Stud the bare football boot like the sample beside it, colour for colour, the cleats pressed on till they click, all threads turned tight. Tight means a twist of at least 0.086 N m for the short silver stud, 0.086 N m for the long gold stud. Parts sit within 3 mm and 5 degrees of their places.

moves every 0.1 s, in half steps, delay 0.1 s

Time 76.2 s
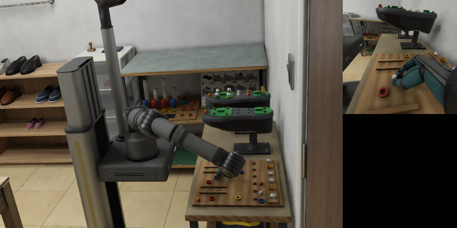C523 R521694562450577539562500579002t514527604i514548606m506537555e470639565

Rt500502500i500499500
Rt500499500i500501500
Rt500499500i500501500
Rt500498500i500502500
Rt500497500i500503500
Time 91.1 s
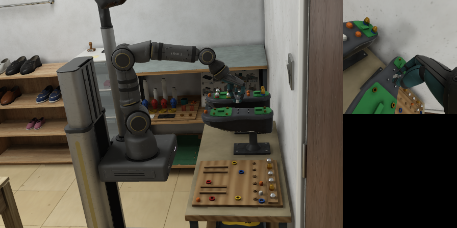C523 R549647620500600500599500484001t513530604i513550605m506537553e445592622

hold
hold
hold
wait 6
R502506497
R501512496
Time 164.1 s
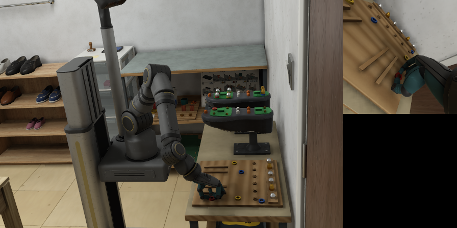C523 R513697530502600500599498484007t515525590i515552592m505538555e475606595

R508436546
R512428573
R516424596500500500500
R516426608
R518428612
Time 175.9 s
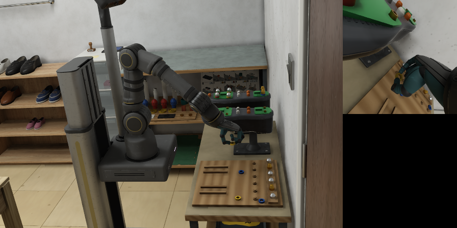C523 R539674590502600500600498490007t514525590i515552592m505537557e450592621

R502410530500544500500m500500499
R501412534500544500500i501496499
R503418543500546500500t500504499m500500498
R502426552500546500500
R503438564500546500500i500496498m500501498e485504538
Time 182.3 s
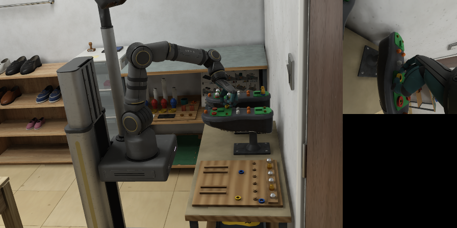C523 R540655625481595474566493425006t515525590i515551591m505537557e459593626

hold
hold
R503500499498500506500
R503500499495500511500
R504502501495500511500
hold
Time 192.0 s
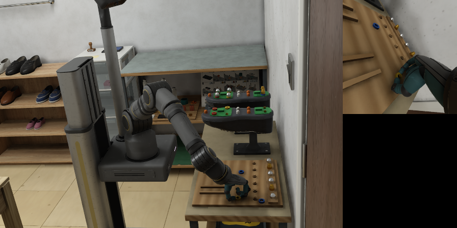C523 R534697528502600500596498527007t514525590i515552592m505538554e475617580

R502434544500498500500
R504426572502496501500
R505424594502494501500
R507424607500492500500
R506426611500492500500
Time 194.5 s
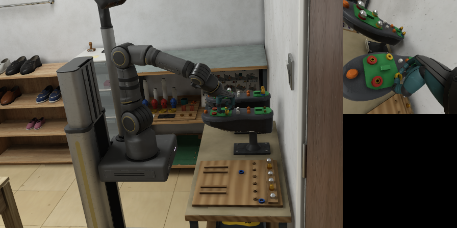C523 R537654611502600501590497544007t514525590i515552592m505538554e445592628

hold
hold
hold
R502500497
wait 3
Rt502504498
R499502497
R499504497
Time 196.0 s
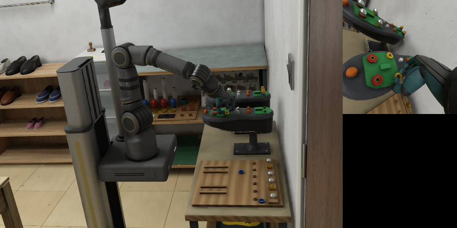C523 R537655610502600501590497544007t516525590i515552592m505538554e445592628

R499502497
hold
R498500499
R500500500
hold
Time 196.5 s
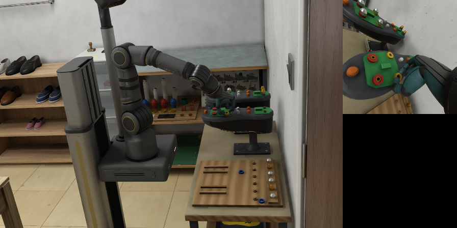C523 R537655610502600501590497544007t515525590i515552592m505538554e445592628

R503502499
hold
R501502498
hold
hold
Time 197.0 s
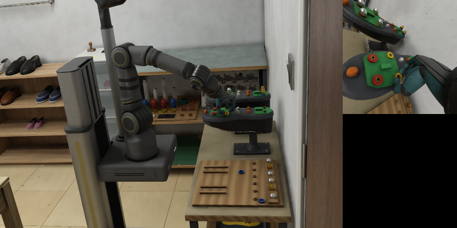C523 R537656610502600501590497544007t515525590i515552592m505538554e445592628

hold
hold
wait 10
R501504498
hold
Rt500501500i500499500
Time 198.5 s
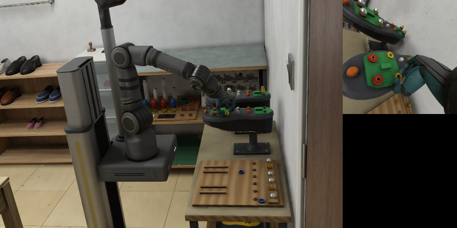C523 R537656610502600501590497544007t515525590i515552592m505538554e445592628

Rt500499500i500501500
Rt500498500
Rt500497501i500502500
Rt500497501i500503500
Rt499496500i499504499
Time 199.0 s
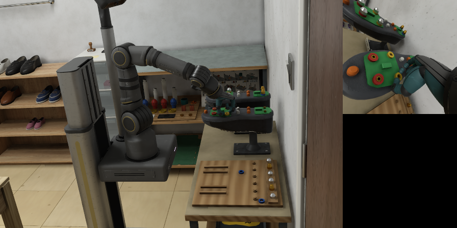C523 R537656610502600501590498544010t515523590i515553592m505538554e445592628

Rt499499500i499504500m500499502
Rm500499505
Rm500499506
Rm500500505
Rm500500504
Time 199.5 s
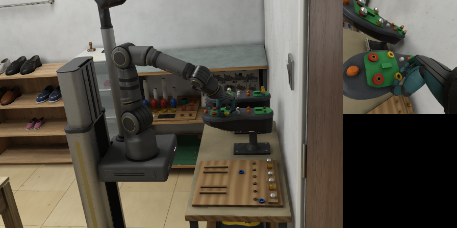C523 R537656610502600501590497544013t515521591i514558592m505536559e445592628

R501496498
R502480494
R503464481
R507470449500498500500
R512490419500496500500t500498500i500501500
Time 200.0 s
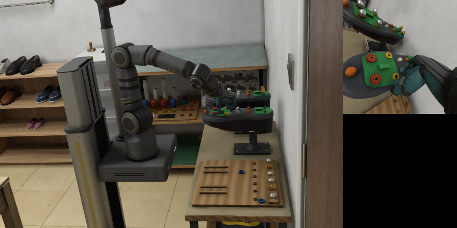C523 R537652608502600501590497544013t514521591i514558592m505536562e446592627

R516528398500496500500
R516558396500494500500
R513582399500494500500
R512592405499494502500
R512596408500494500500
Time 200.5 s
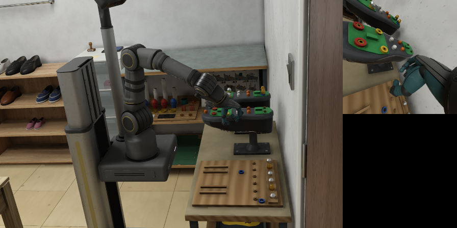C523 R541662587502600502588497548015t514520591i514559592m505536562e460594615

R512598412500494500500
R509596424498496499500
R508590441498496499500
R503572462
R504552479
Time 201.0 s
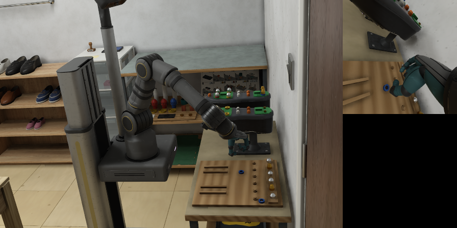C523 R543683570502600502586498551015t514520591i514559592m505536562e472601600

R503528492
R501512498
hold
hold
hold
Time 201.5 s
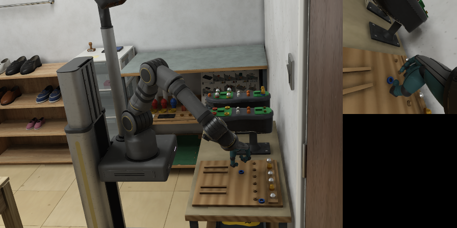C523 R543689568502600501586498551015t514520591i514559592m505536562e473603599

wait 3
R501510498
R501520498
R501530498
R501534498
R500532500
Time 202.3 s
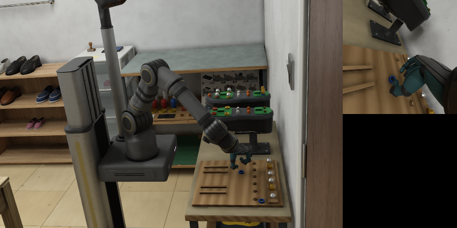C523 R543692568502600501586498551015t514520591i514559592m505536562e475604597

R500528500
R500520500
R500514500
hold
R500502500
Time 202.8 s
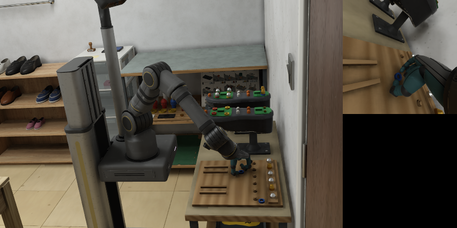C523 R543697568502600501586498551015t514520591i514559592m505536562e476605596

Ri500501500
Rt500505500i501495500
hold
R500502500
Ri500495500
Rt500502500i500495500
Rt500502500i500495500
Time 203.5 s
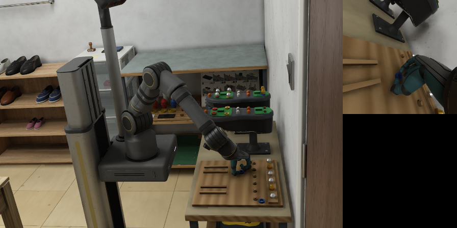C523 R543697568502600501586498551008t514524591i515553592m505536562e476605596

Rt500499499i500499499
R499504497t500502498i500497498m500500498
Rm500500497
Rt501503499i501496499
Rm500500497
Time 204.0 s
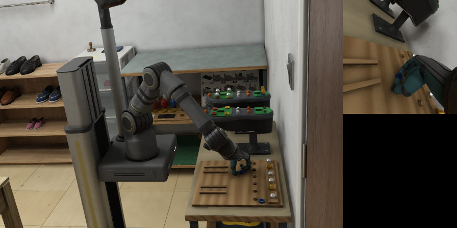C523 R543698568502600501586498551007t514524590i515553591m506537559e476606595

Rm500500497
hold
Rm500500497
hold
hold
R500498500
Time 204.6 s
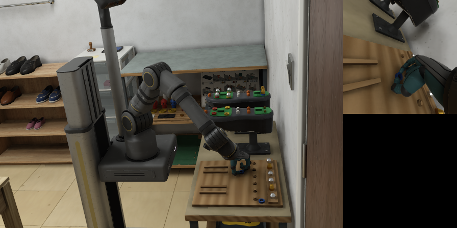C523 R543698568502600501586498551007t515525590i515553591m506537555e476606595

R500492500
R502474504500502500500
R506454509500508500500
R516432523500528500500
R525414538500548500500
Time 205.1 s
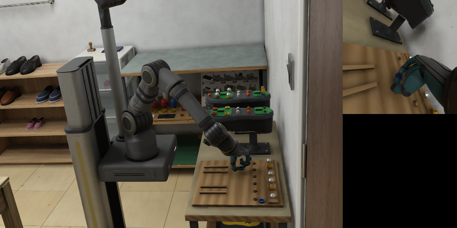C523 R544691569502600501589498546007t515525590i515552592m506537555e473602599

R536406555500566500500
R541404562499572502500
R542408563499574502500
R541410562500570500500
R540414560501568498500
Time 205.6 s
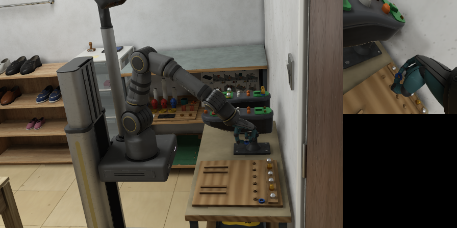C523 R552670583501600499600499495007t515525590i515552592m506537555e462594617

R542418561501566498500
R545422563501568498500
R550424571500572500500
R557432578498578499500
R562448588497580498500
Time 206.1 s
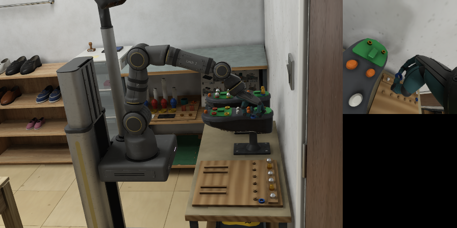C523 R561654597500600500587499450007t515525590i515552592m506537555e460593622

R564472592498576496500
R559498586499564497500
R548518569499546497500
R529530543500526500500
R516530520
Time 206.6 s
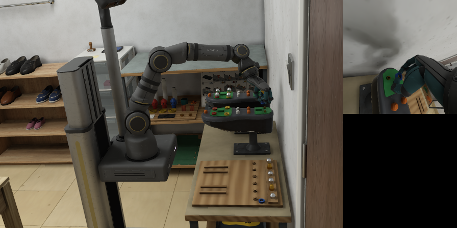C523 R574652616501600498552498415007t515525590i515552592m506537555e480600628

R504520505
hold
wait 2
R501500498
hold
hold
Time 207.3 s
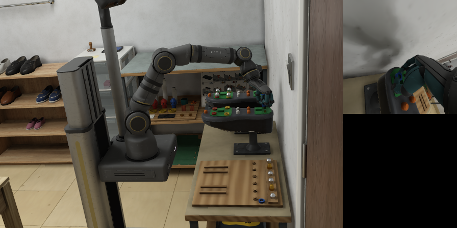C523 R575654617501600498551498414007t515525590i515552592m506537555e481601629

hold
Rt499502499i500496498m500501499
R499502497
R499504497
R499504497
R500504500
R500504500
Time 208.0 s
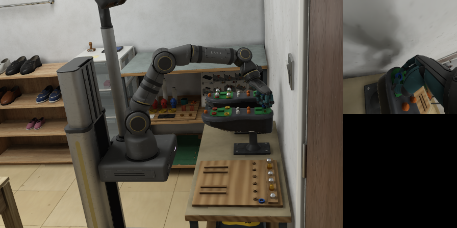C523 R575655617501600498551498414008t515525590i515552592m506538554e481601629

hold
R501502496
R499500497
R497500498
R497500501
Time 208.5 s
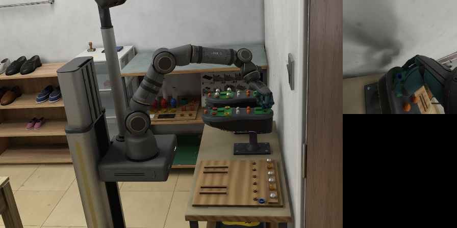C523 R575656617501600498551498414008t515525590i515552591m506538554e481601629

R499500502
R502500501
R503500499
R502502497
hold
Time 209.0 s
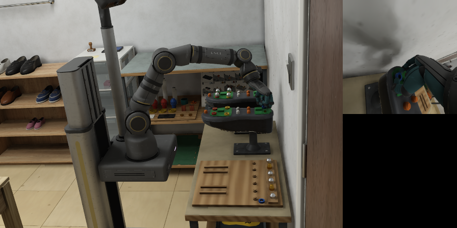C523 R575656617501600498551498414008t514525590i515552591m506538554e481601629

hold
hold
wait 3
R498502499
R498504499i501497499
Rt500501500i500499500
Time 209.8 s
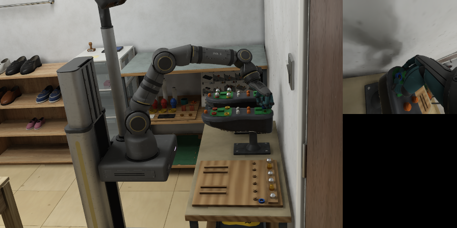C523 R575657617501600498551498414008t514525590i515552591m506538554e481601629

R501502498t500499500i500501500
Rt500498500
Rt500497500i500502500
Rt500497500i500503500
Rt499497500i499504500
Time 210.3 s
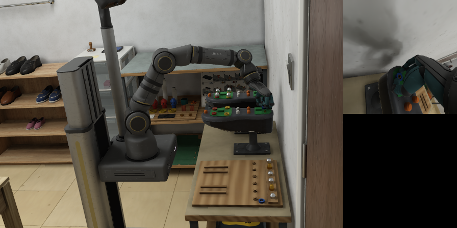C523 R575657617501600498551498414011t514522590i515554591m506538554e481601629

Rt499497500
Ri499503500
hold
R499496497
R498480492
R495464478m500499508
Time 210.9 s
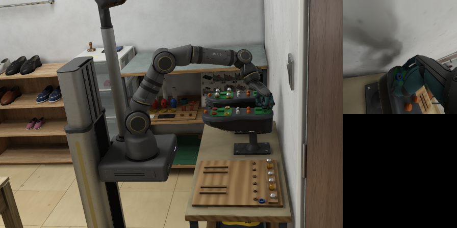C523 R575656617501600498551498414016t513519590i514558591m506538554e481601629

R487462446500506500500t501503499i501497499m500499507
R479472415500510500500t501504499i501496499m500499504
R473494392500514500500t500503500i500498500m500500501
R470512378500516500500t500500501i499502501m500500501
R469530375500516500500t500498501i499504501m500500502
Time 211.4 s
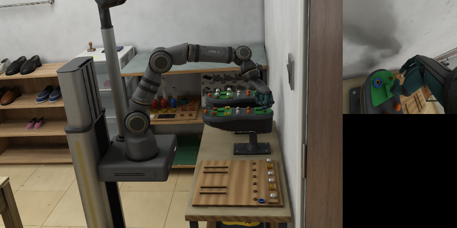C523 R571651601501600498546498411011t514522590i515555591m506536560e478599625

R469538375500516500500m500500502
R469544379500516500500t500498500
R470546380500516500500i500501500
R470548380500516500500
R470550380498516499500
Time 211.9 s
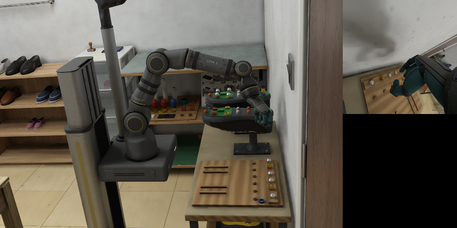C523 R564660573500600498534498406015t514520590i514559592m506536562e479600619

R470550380498518499500
R470550380500518500500
R470550380500516500500e524526451
R470550380500516500500
R470550380498516499500
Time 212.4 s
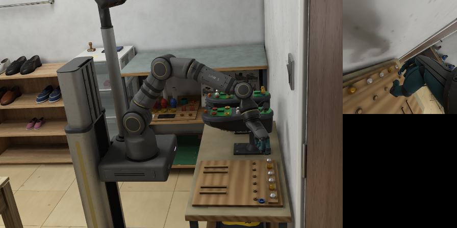C523 R558672546500600498521498402015t514520590i514559592m506536562e484605609

R471550383498516499500
R474554397498514499500
R479556415500510500500
R487552444500506500500
R494542470
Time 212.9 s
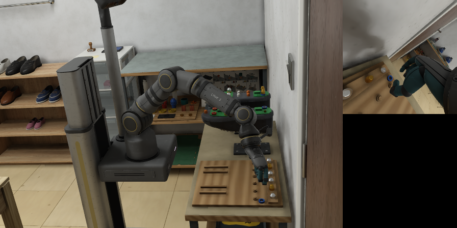C523 R552684523500600498511498401015t514520590i514559592m506536562e490615598

R498526489
R499512497
hold
hold
hold
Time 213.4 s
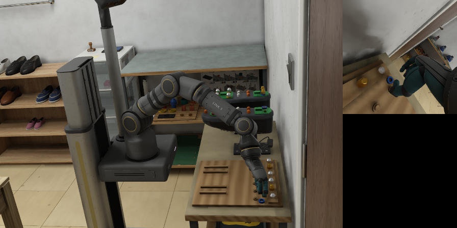C523 R551688521500600498510498401015t514520590i514559592m506536562e491616597

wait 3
R500510500
R499520502
R502530501
R502534501
R502532501
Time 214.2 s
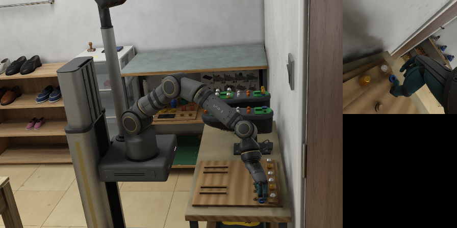C523 R551693521500600498510498401015t514520590i514559592m506536562e492618597

R500528500
R500522500
R500514500
hold
R500502500
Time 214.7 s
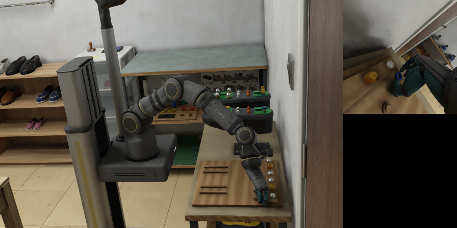C523 R552697521500600498510498401015t514520590i514559591m506536562e494619597

hold
Rt501505500i501495500
R500502500
hold
Ri500495500
Ri500496500
Rt500502500i500496500
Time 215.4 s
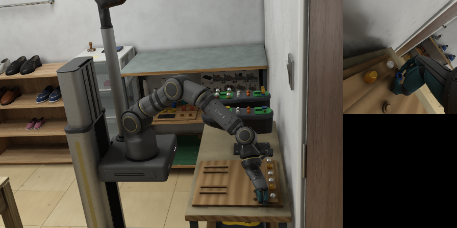C523 R552698521500600498510498401008t515524590i515554591m506536562e494619597

Rt500499500i500500501
R500504500t500501499i500498499m500500499
Rt500502499i501497499m500500497
hold
R500502500t500503499i500496499m500500497
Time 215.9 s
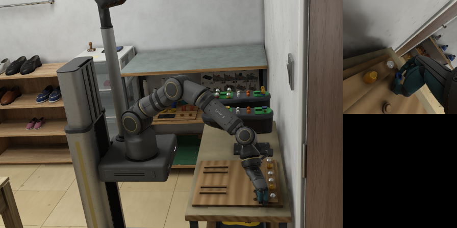C523 R551698521500600498510498401007t515524590i515552591m506536560e494619597

Ri500496499m500500497
Rt500503499
Rm500500497
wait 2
R500498500m500501498
R499492502
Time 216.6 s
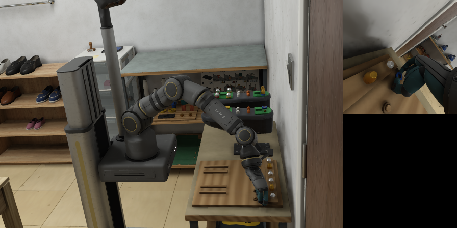C523 R552698521500600498510498401007t515525590i515552591m506537555e494619597

R501474506
R503456517500496500500
R511440538500484500500
R516434560500470500500
R520434580500460500500
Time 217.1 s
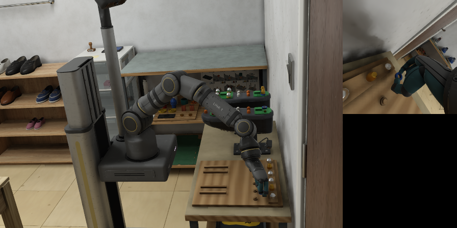C523 R553688527500600498519498402007t515525590i515552591m506537554e490613601

R521438588500458500500
R524442592500456500500
R524442592500456500500
R525442593502456501500
R525442593502458501500
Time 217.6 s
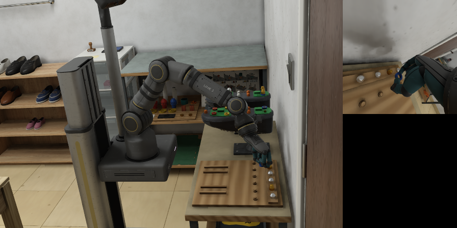C523 R558675547501600498550497414007t515525590i515552591m506537554e479602608

R524444592502458501500
R524444592500458500500
R524442592500456500500
R524442592500456500500
R524444592502456501500
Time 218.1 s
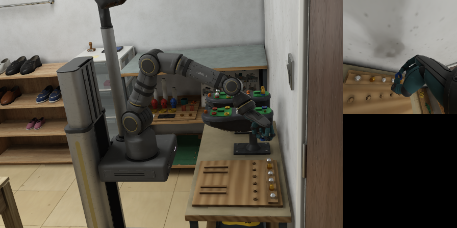C523 R563662568502600498576497435007t515525590i515552591m506537554e471597613

R524446592503458499500
R524448595503458499500
R525452597502456501500
R527460601500456500500
R527472601500458500500
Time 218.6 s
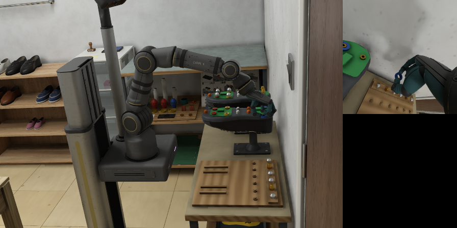C523 R569650590502600499593498464007t515525590i515552591m506537554e467595617

R526494596500464500500
R524512585502470501500
R517526559503482499500
R510532533
R502524511500498500500
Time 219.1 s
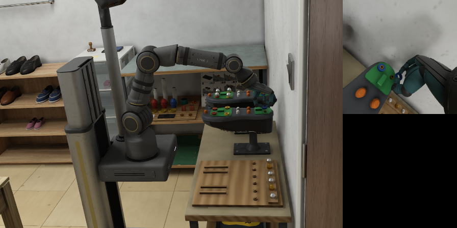C523 R573653607502600500599498484007t515525590i515552591m506537554e469596618

hold
hold
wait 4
R501502498
hold
R501504498
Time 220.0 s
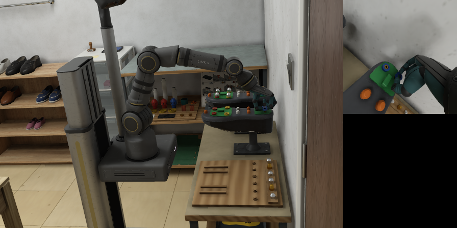C523 R573655607502600499599498484007t515525590i515552591m506537554e469596618

hold
R501504498
hold
R501504498
R501502498
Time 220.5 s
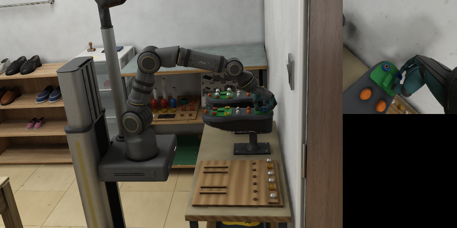C523 R574655607502600499599498484007t515525590i515552591m506537554e469596617

hold
R499502497
R498502499
hold
R499500502
